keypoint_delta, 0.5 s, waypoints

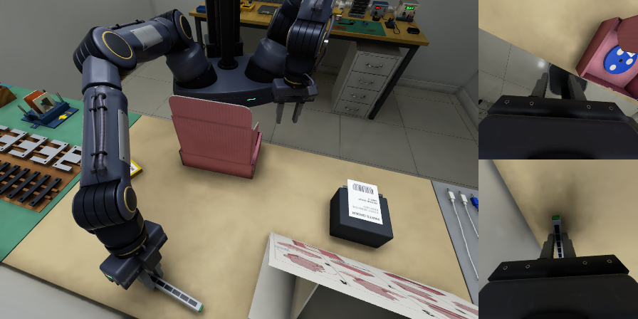R -176 523 102, 13 95 -28, 41 21 89, 16. L 153 412 513, 0 100 0, -100 0 -9, 40. Base. Camera 554, 2 76 64, 100 -2 0

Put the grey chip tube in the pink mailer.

R451449565503500503499498495 L500500500 B500500500
